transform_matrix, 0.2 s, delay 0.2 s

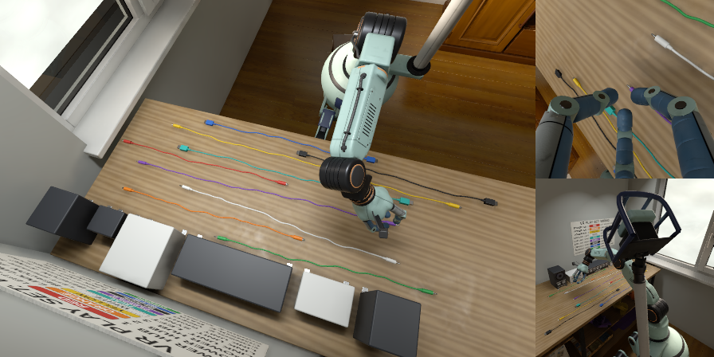R 607 154 913, -1 64 -77, 0 -77 -64, 18, tips 0 -17 147, 15 8 147, -15 8 146. Base. Camera 889 -50 1649, -38 -18 -91, -31 95 -6
matrix: 1.000 -0.002 -0.013 0.607 0.007 -0.771 0.637 0.154 -0.011 -0.637 -0.771 0.913; gripper: 0.018; thumb: 0.000 -0.017 0.147; index: 0.015 0.008 0.147; middle: -0.015 0.008 0.146
base: 0.000 0.000 0.000

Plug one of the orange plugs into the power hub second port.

matrix: 1.000 -0.002 -0.013 0.607 0.006 -0.771 0.637 0.154 -0.011 -0.637 -0.771 0.912; index: 0.014 0.009 0.147; middle: -0.015 0.009 0.147
base: 0.003 -0.010 0.000
